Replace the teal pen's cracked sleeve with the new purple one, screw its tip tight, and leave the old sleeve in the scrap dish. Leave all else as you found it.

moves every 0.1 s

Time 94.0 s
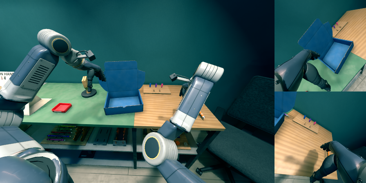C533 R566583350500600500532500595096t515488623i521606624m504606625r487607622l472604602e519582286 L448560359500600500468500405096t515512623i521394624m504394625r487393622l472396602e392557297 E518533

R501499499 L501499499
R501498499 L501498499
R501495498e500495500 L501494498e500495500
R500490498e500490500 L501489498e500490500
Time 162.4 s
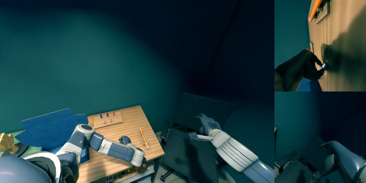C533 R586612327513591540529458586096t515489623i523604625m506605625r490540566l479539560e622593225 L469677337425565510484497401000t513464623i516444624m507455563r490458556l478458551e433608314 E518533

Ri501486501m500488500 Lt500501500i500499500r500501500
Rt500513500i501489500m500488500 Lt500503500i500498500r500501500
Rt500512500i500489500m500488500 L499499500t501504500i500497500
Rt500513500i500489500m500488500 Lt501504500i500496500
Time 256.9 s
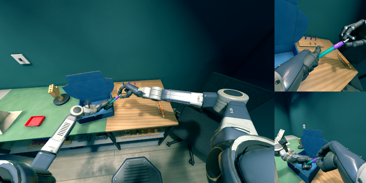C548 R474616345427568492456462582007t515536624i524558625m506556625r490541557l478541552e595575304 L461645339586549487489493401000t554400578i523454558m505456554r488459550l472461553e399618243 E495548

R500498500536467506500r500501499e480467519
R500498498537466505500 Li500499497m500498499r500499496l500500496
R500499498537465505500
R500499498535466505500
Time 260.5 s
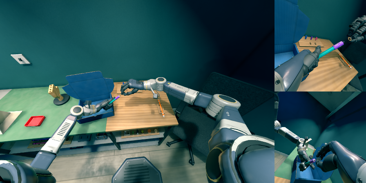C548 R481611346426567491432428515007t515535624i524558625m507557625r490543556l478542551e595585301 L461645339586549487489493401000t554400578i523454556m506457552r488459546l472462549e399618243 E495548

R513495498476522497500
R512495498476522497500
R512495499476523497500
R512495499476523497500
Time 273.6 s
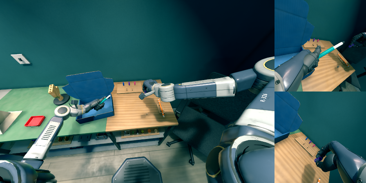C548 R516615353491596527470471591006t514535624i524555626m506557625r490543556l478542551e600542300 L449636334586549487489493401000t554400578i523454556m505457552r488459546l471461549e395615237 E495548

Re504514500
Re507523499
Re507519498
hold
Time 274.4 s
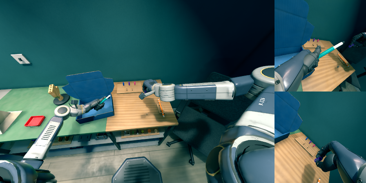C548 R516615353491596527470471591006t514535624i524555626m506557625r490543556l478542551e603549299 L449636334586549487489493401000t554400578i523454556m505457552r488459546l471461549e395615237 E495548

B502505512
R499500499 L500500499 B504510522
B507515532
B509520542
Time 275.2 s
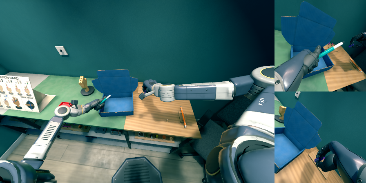C548 R516615353491596527470471591006t514535624i524555626m506557625r490543556l478542551e602549299 L449636333586550487489492401000t554400578i523454556m505457552r488459546l471461549e395615236 E495548

B514535574
Rt502513497 B514536576
B513537577
B513537577
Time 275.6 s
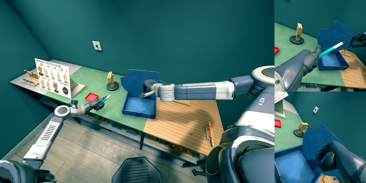C548 R516615353491596527470471591006t514535625i524555626m506557625r490543556l478542551e603549298 L449636333586549487489492401000t554400578i523454556m505457552r488459546l471461549e395615236 E495548

B513536575
B513534572
B512531568
B511529562
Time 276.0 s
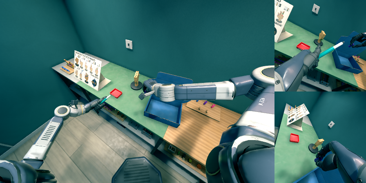C548 R516615353491596527470471591006t514535625i524555626m506557625r490543556l478542551e603549299 L450636333586549487489493401000t554400578i523454556m505457552r488459546l471461549e396615236 E495548

B510526555
B509522546
B508517537
B506513528
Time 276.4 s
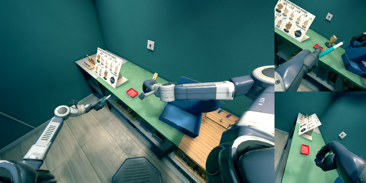C548 R516615353491596527469471591006t514535625i524555626m506557625r490543556l478542551e604549299 L450636333586549487489493401000t554400578i523454556m505457552r488459546l471461549e396615236 E495548

B503508518
B501503508
hold
hold
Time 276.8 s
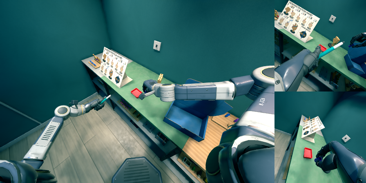C548 R516615353491596527470471591006t514535625i524555626m506557625r490543556l478542551e603549299 L450636333586549487489493401000t554400578i523454556m505457552r488459546l471461549e395615236 E495548

hold
hold
hold
hold
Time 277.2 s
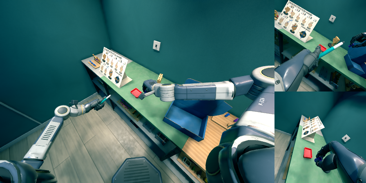C548 R516615353491596527470471591006t514535625i524555626m506557625r490543556l478542551e603549299 L450636333586549487489493401000t554400578i523454556m505457552r488459546l471461549e395615236 E495548

hold
hold
R499502502
R497506507
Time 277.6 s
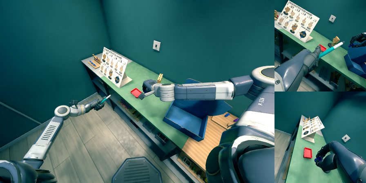C548 R516616353491596527470471591006t514535625i524555626m506557625r490543556l478542551e602550300 L449636333586549487489493401000t554400578i523454556m505457552r488459546l471461549e395615237 E495548

R495512513
R493518519
R490523526e483517515
R488527531e479521517
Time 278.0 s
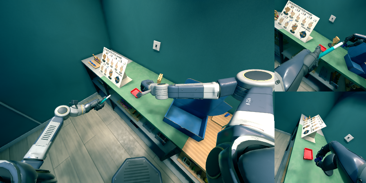C548 R513624362491596527470471591006t514535625i524555626m506557625r490543556l478542551e598556304 L449636333586549487489493401000t554400578i523454556m505457552r488459546l471461549e395615237 E495548

R487530533e477523516
R487530533e475524515
R487530533e473524514
R487530533e472525512
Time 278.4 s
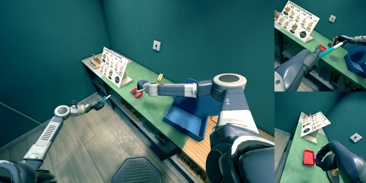C548 R507637378491596527469472591006t514535625i524555626m506557625r490543556l478542551e587566311 L450636333586549487489493401000t554400578i523454556m505457552r488459546l471461549e395615236 E495548

R488530532t502513495e472523510
R490529529e472521508
R492529524e476522504
R495528519e477522503
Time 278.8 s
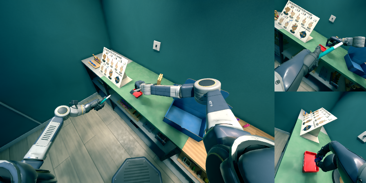C548 R503650389491596527469472591006t515535624i524555626m506557625r490543556l478542551e575575315 L450636333586549487489493401000t554400578i523454556m505457552r488459546l471461549e395615236 E495548

R498526514e480520501
R499525510e483519499
R500521506e487518498
R501517502e491515497
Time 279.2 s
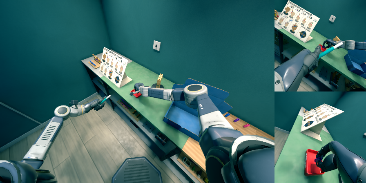C548 R501662396491596527469472591006t515535624i524555626m506557625r490543556l478542551e568583315 L450636333586549487489493401000t554400578i523454556m505457552r488459546l471461549e395615236 E495548

R501512500e494511497
R501509499501501500500e495508498
hold
R500501499
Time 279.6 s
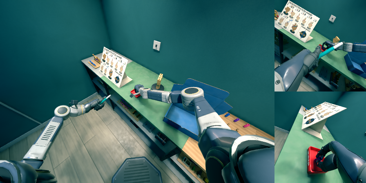C548 R501667396491596527470471591006t515535624i524555626m506557625r490543556l478542551e566586314 L450636333586549487489493401000t554400578i523454556m505457552r488459546l471461549e395615236 E495548

hold
hold
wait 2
Rt501507498i499497499m500497499
Rt500501500i500499500m500499500
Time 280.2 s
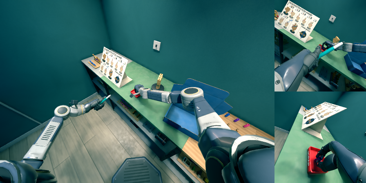C548 R501667396491596528470471591007t514535624i524556626m506557625r490543556l478542551e566587314 L450636333586549487489493401000t554400578i523454556m505457552r488459546l471461549e395615236 E495548

Rt500499500i500502500m500502500
Rt500497500i500503500m500503500
Rt500497500i500504500m500504500
Rt500493500i501510500m500508500r500499502l500499501
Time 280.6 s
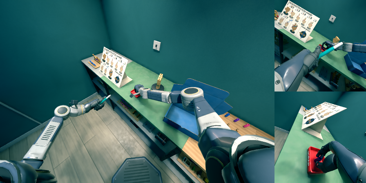C548 R501667396491596528470471591014t514531625i524560626m506561625r490543556l478542551e566587314 L450636333586549487489493401000t554400578i523454556m505457552r488459546l471461549e395615236 E495548

Ri500509500m500508500r500497503l501497503
Rt501496500m500505500r500498506l500499504
Rm500502500r500499504l501499503
Rr500500503l500501504
